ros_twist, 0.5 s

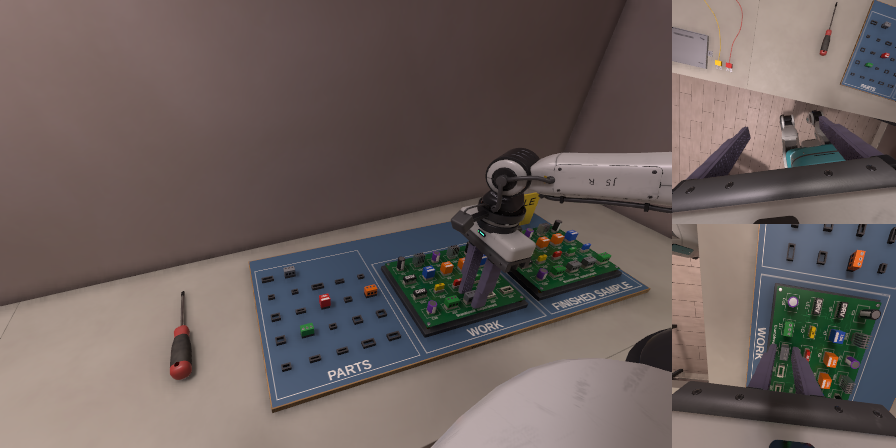R 285 -556 56, 0 0 -100, 91 -41 0, 29. L 350 129 394, 0 0 -100, 0 -100 0, 128. Base. Head -42 34. Camera 135 -60 526, 61 -56 -57, -68 -74 0

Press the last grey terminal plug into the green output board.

right_twist: {linear: {x: 0.004, y: 0.001, z: 0.026}, angular: {x: 0.00, y: 0.00, z: 0.00}}
right_gripper: {position: 0.030}
left_twist: {linear: {x: 0.000, y: 0.000, z: 0.000}, angular: {x: 0.00, y: 0.00, z: 0.00}}
left_gripper: {position: 0.128}
cmd_vel: {linear: {x: 0.000, y: 0.000}, angular: {z: 0.000}}
head: {pan: 0.00, tilt: 0.00}
